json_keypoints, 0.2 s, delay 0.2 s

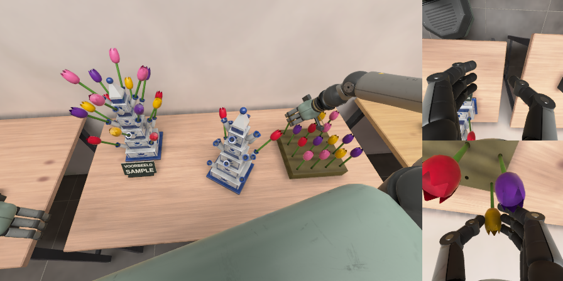R 534 -573 178, 40 5 -91, -10 99 1, 26, tips 0 -22 145, 23 17 147, 0 21 148, -23 18 147. L 367 422 276, 0 1 -100, 29 96 1, 55, tips 0 38 145, 23 -36 147, 0 -36 147, -23 -36 147. Base. Head -19 55. Camera 122 -24 824, 53 -18 -82, -32 -95 0
{"right": {"points": [485.6, -579.0, 287.8, 536.5, -595.5, 178.0, 531.8, -549.8, 178.6], "thumb": [0.0, -22.5, 145.4], "index": [23.0, 17.4, 146.5], "middle": [0.0, 21.2, 147.7], "ring": [-23.0, 18.0, 147.1]}, "left": {"points": [366.7, 421.6, 395.9, 378.3, 458.3, 276.2, 356.3, 386.2, 275.7], "thumb": [0.0, 37.6, 144.5], "index": [23.0, -35.9, 146.7], "middle": [0.0, -35.6, 146.9], "ring": [-23.0, -35.7, 146.8]}, "base": [0.0, 0.0, 0.000], "head": [-0.330, 0.967]}

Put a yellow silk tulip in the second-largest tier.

{"right": {"points": [484.9, -579.7, 331.8, 535.0, -588.3, 222.1, 531.9, -558.4, 222.5], "thumb": [0.0, -16.1, 143.4], "index": [23.0, 16.8, 145.5], "middle": [0.0, 16.2, 146.1], "ring": [-23.0, 15.9, 146.7]}, "left": {"points": [366.6, 421.5, 396.1, 378.3, 458.5, 276.3, 356.0, 385.6, 275.8], "thumb": [0.0, 37.7, 144.6], "index": [23.0, -35.7, 146.8], "middle": [0.0, -35.9, 146.9], "ring": [-23.0, -35.8, 146.8]}, "base": [0.0, 0.1, 0.000]}
